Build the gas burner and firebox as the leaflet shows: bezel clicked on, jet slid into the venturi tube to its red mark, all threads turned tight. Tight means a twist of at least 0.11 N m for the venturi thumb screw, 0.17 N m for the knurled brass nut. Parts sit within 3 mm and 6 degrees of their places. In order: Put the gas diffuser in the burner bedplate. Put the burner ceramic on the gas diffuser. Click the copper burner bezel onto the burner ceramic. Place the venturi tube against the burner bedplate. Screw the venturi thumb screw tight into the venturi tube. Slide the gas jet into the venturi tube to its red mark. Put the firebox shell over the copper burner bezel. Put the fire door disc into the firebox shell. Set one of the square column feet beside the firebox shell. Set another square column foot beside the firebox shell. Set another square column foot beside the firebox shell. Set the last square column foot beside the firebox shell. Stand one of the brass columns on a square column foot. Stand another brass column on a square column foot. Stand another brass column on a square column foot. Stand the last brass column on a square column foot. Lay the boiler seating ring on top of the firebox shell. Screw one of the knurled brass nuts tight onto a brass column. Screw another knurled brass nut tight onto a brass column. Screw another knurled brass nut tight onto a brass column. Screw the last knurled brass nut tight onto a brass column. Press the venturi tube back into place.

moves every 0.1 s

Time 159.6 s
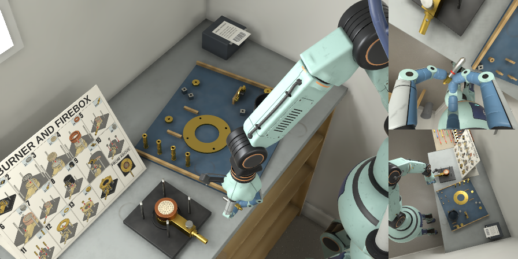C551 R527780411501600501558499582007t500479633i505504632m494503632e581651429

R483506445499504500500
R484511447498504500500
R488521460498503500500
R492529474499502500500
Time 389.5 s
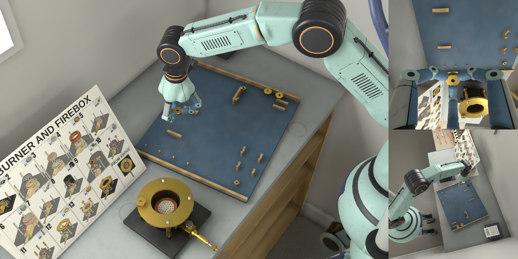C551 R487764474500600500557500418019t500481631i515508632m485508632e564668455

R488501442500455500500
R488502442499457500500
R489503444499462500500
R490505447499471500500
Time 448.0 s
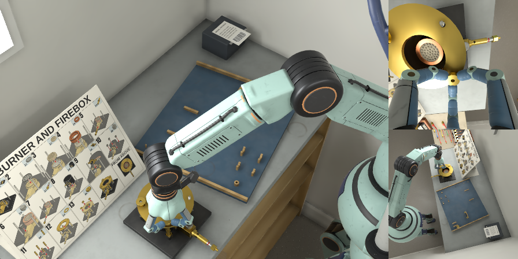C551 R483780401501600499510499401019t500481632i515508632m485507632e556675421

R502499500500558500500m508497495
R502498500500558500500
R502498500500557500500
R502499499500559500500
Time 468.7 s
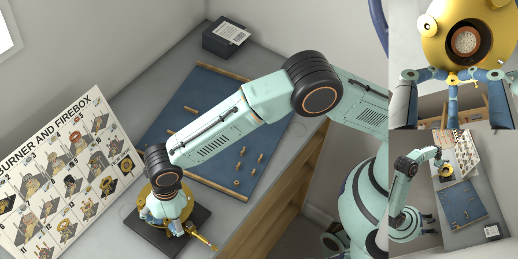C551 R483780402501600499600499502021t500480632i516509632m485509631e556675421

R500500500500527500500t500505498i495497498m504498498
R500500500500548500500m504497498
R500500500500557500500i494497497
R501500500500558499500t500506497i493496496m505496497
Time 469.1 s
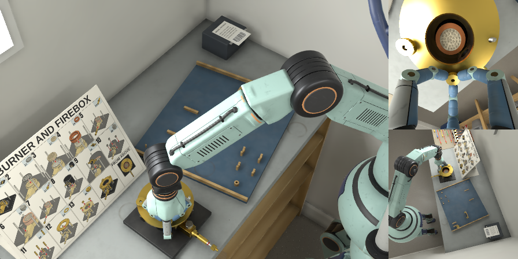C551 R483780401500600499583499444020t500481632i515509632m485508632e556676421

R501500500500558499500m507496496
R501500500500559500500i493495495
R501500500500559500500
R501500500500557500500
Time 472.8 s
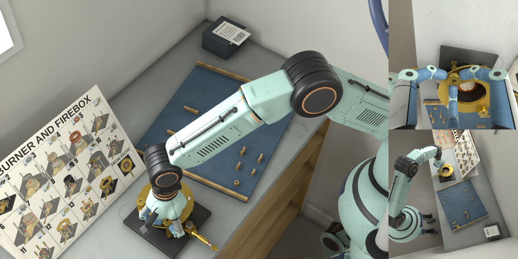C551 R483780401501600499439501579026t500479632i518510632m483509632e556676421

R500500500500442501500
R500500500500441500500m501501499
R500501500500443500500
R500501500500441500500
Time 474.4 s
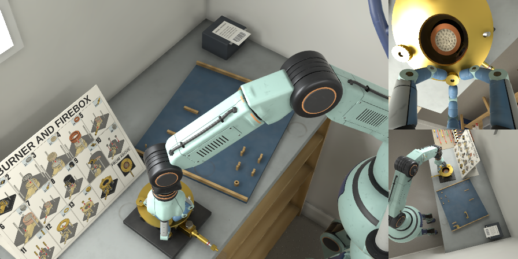C551 R483780401501600499587499452026t500479632i518510632m482510631e556676421

R500500500500445501500t500505500i496498500m503499501
R500500500500468500500t500500501
R500500500500488500500i496498501m503498501
Rt500498500i501501500m504498500
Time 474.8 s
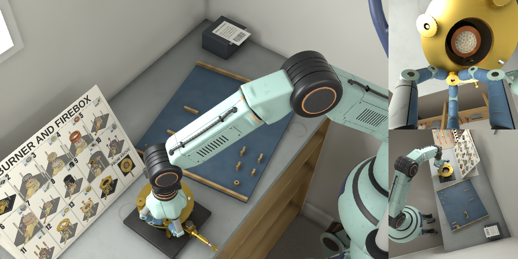C551 R483780401501600499600499502022t500479633i516509633m485509632e556676421

Rm502499500
Rt500506497i493496496m506497496
Rt500511494i486492491m512493491
Rt500512493i484491489m514492489
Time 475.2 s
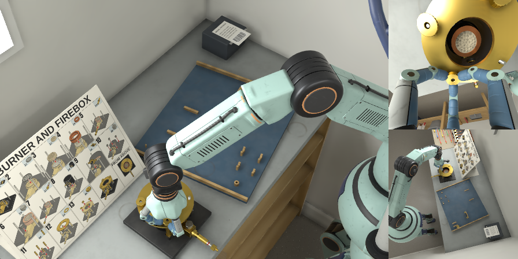C551 R483781401501600499600499502018t500482632i514509632m487508632e556676421

Rt500508495i488493492m510493492
hold
Rt500507496i489492493
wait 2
R500499500500520500500
R500500500500541500500
R500500500500547499500t500509495i488492491m511493492
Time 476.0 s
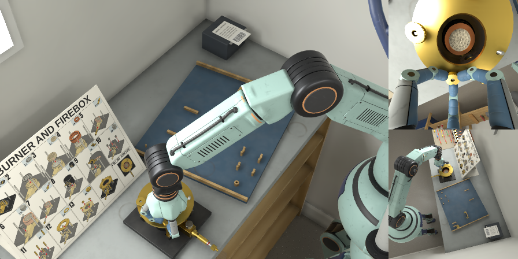C551 R483781401500600499596500473018t500481632i514509632m487508631e556675421

R500499500500547499500t500510494i487492490m512492491
R500500501500547500500t500511493i485491488m514491489
R500499501500547500500t500512493i485490488m515491488
R501499501500548500500
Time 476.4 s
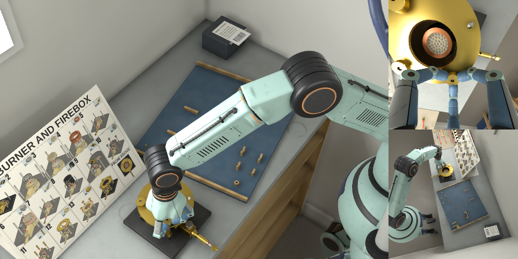C551 R483781401500600499561499421017t500482632i513509631m487508631e556676421

R501499501500547500500
R501499501500547499500
R501499501499547499500
R502499501499548500500
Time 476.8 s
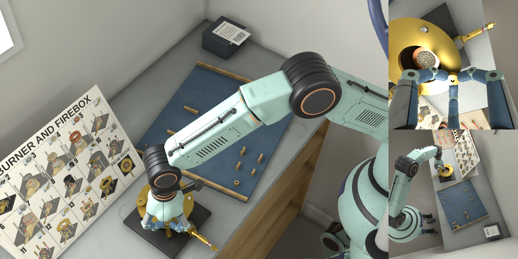C551 R482781401501600499484499401017t500482632i513509631m487508631e555676421

R502499500500547500500
R502499500500546500500
R502499500500547500500
R503499500500547500500
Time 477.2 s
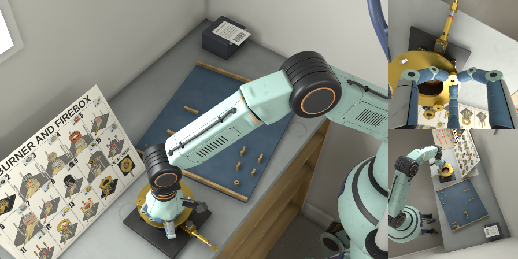C551 R482781402500600500422500437017t500482631i513509631m487508631e556676421

R503499499500547500500
R503499499499548500500
R503499499499547500500
R502499499500547500500
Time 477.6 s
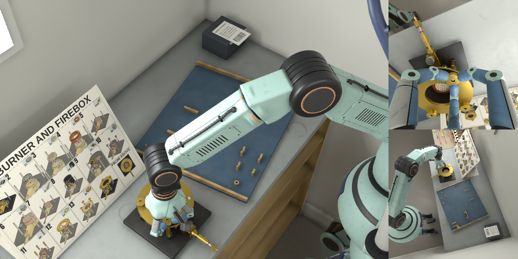C551 R482781402500600499400500495017t500482631i514509632m488509631e556676421

R502499498500547499500m513488488
R502499498500547500500
R502499498500548500500
R502499498500547500500i483492488m512486489
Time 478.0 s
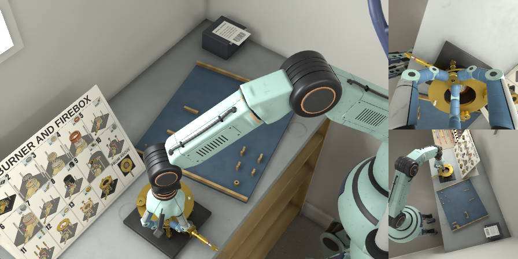C551 R483781402501600499427501569018t500482631i516507632m489511631e556676421

R501499498500545500500
R501499497500534500500i481494487m510484489
R500499498500522500500
R501499499500517500500i480497487m512484488
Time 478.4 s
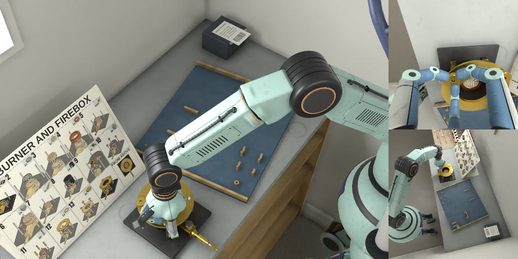C551 R483781402501600499468501595017t500483631i517504632m488511632e556676421

R501499499500516500500
R501499499500516500500i479500487
R501499499500516500500i479501488m511483488
R501499499500516500500
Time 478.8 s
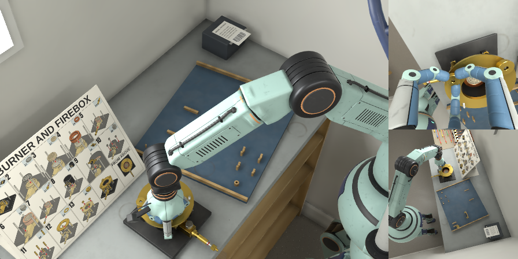C551 R483781402501600499495501600017t500484631i516502631m489512632e555676421

R501500500500497500500i479504488m510481488
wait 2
Ri479504488m510481487
hold
R500500500i479505488m510480487
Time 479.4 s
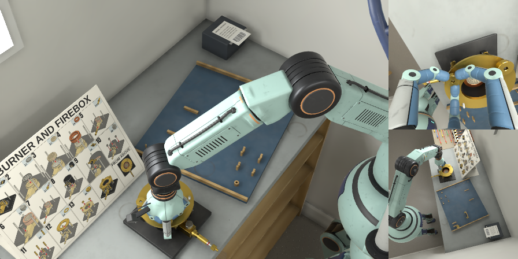C551 R482781402501600499492501600017t500484631i515503631m487511632e555676421

hold
R501500500
Rt500509494i479505489
R500500500500500500500
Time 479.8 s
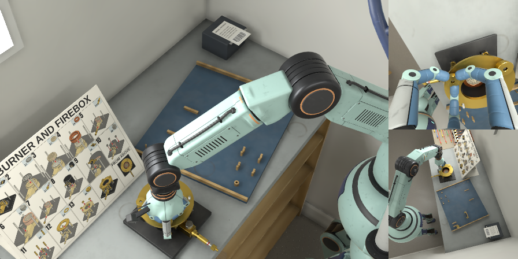C551 R482781402501600499492501600017t500483631i515505631m486511632e555676421

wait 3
Ri482503490m512482487
Rt500504497i491500496m507493495
Rt500499500i499500500m501500500
Rt500498500i502501500m498501500
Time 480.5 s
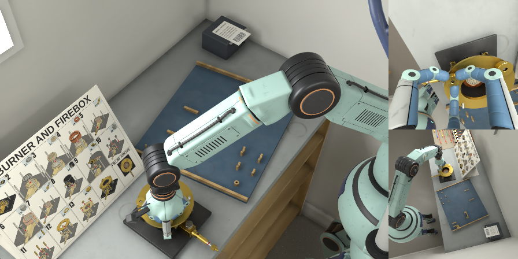C551 R482781402501600499491501600018t500483631i515504631m486511632e555677421

Rt500496500i503503500m496501500
Rt500495500i504506500m495500500
Ri505507501m495500500
Rt500498501i503505501m497500500
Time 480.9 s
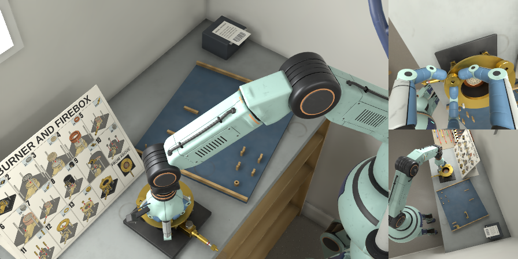C551 R482781402501600499492501600027t500478631i519508632m481512632e555677421

Ri501502501m499500500
hold
hold
R501492500500501500500
R503483502t500497500i502502500m498501500
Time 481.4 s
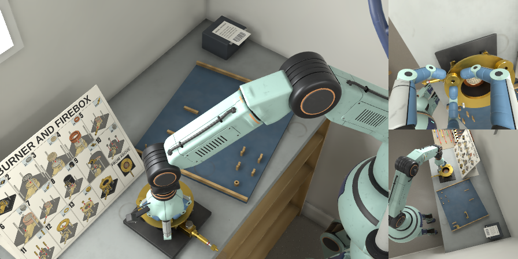C551 R482779402501600499493501600031t500477632i521511633m480512632e556676421

R508476509500498500500
R514475520500495500500m498501500
R523480534500492500500
R531488545500490500500
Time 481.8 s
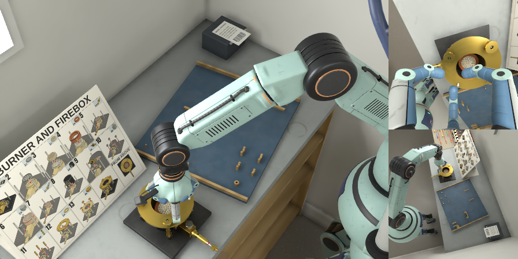C551 R489770410501600499486501599036t500474632i523513633m478513633e563666426

R535493550500488500500
R535496551500488499500
R535498551501488499500
R535499551501487500500
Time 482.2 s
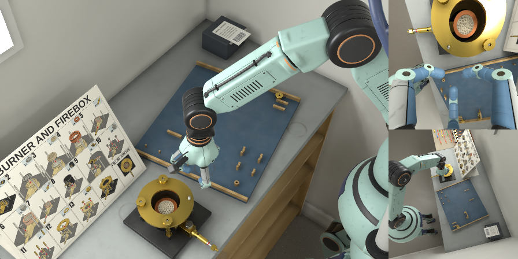C551 R504768433500600499468501595037t500474632i523513633m477513633e575655437

R535500550501487500500
R535500550501487499500
R535500551501486499500
R535500551501486499500
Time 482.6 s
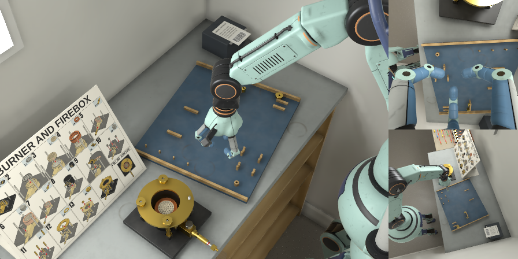C551 R520768455500600499449501586037t500474632i523513633m477513633e586649445

R535500551501486499500
R535500551501486499500
R535500551501486500500
R534500551501487500500
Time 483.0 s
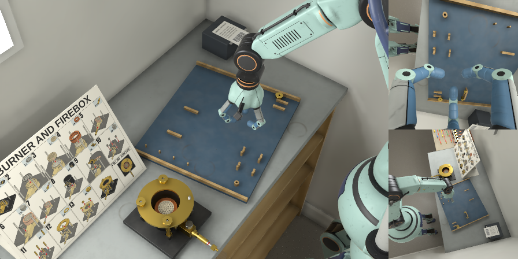C551 R536768477499600499432500573037t500474632i523513633m477513633e594646452

R535500551501487499500
R535501552501487499500
R535503552501488499500
R534506551501488499500
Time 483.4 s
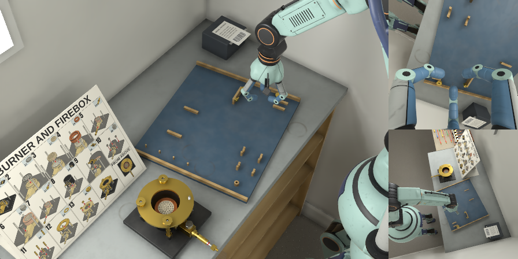C551 R549768496499600499420500560037t500474632i523513633m477513633e600646459

R534512551501488499500
R533519549501490499500
R528527541501493500500
R522533533501495500500
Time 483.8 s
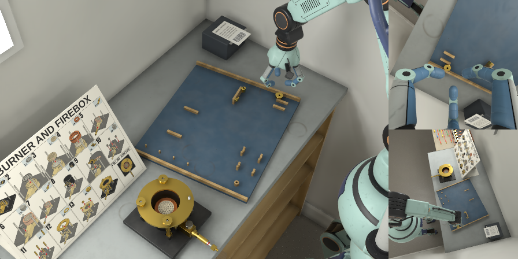C551 R566776519499600499411500545037t500474632i523513633m477513633e600651471

R513533521
R507531512
R503524505
R501517502
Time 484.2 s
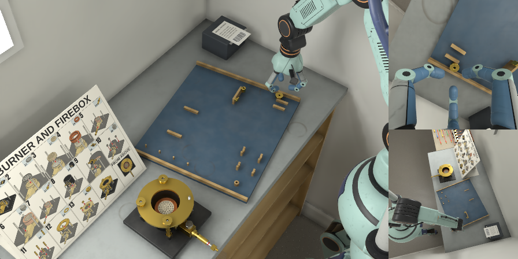C551 R570789526499600499410500544037t500474632i523513633m477513633e597658481

R500508501
hold
hold
hold
hold
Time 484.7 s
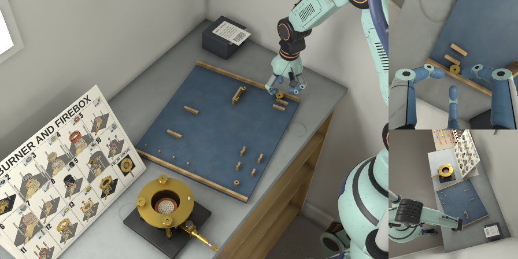C551 R570791526500600500410500544037t500474632i523513633m477513633e596659482

R495502503502499503500t500503500i497498499m502498499
R489505506503497506500t500507498i492495496m508495496
R489510506503497507500t500503499i496498498m503498498
R491514505503498507500t500507497i492495495m508495496
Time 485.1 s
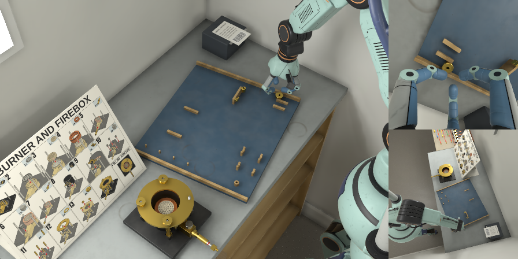C551 R565794528491600503409491540025t500479631i517510630m482510630e596660483

R495513502t500498501i502502502m498501502
R499510501501499501500m497502503
R500505500t500496502
hold
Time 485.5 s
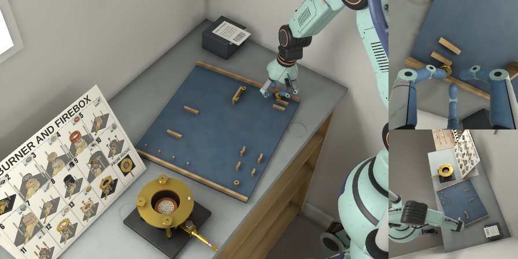C551 R565798529489599505409488539029t500477632i519512632m480511632e594662486

R500500500
hold
hold
R500502500
R500504500
